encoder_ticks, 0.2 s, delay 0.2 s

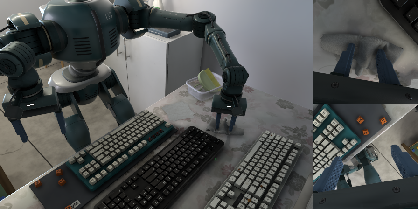R joints 105 73 -91 118 -80 100 -112, 376 -318 174, 0 0 -100, -37 -93 0, 84. L joints 92 29 -107 64 99 -75 -21, 587 219 22, 1 0 -100, -81 -58 -1, 37. Torso joints 273. Base. Camera 912 -395 599, -61 53 -59, 66 75 0
3242,2873,1016,3392,1143,3184,779,84,3091,2381,825,2775,3170,1194,1808,37,273,0,0,2048

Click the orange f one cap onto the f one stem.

3197,2892,958,3417,1079,3098,1319,31,3125,2394,842,2797,3176,1154,1814,50,274,0,0,2048
